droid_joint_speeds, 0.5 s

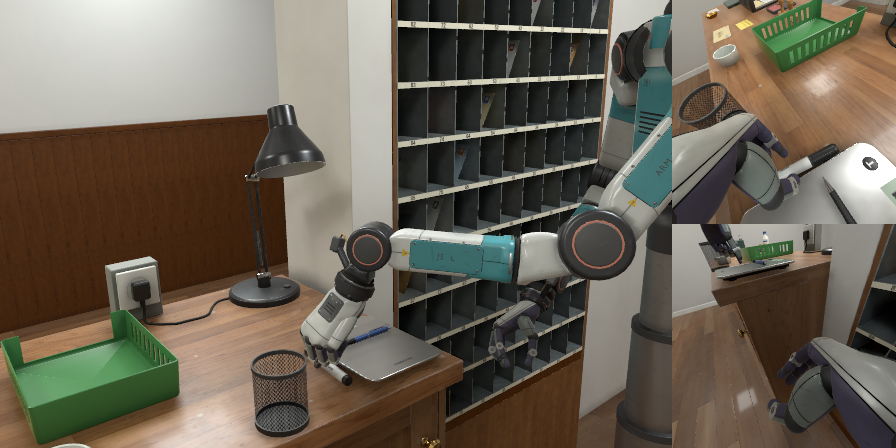R joints -8 37 -50 93 11 -12 73, 264 -55 814, -10 67 -73, 99 0 -14, 30, tips 15 25 122, 21 70 123, 4 71 122, -12 71 120, -28 72 108. L joints 32 13 -16 64 13 -69 59, 624 206 948, -2 -42 -91, -71 -63 31, 11, tips 15 -26 121, 15 -69 123, 6 -36 87, -9 -31 79, -18 -32 71. Torso joints 635. Camera 467 1091 1407, 15 -96 -25, -99 -14 -3

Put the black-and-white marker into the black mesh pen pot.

[0.00, 0.00, 0.00, 0.00, 0.00, 0.00, 0.00, 0.67, 0.000, 0.000, 0.000, 0.000, 0.000, 0.000, 0.000, 0.000, 0.000, 0.000, 0.000, 0.000, 0.000, 0.000, 0.000, -0.25, -0.01, -0.16, 0.32, -0.68, 0.31, 0.36, 0.86, 0.000, 0.000, 0.000, 0.000, 0.000, 0.000, 0.000, 0.000, 0.000, 0.000, 0.000, 0.000, 0.000, 0.000, 0.000, 0.000]
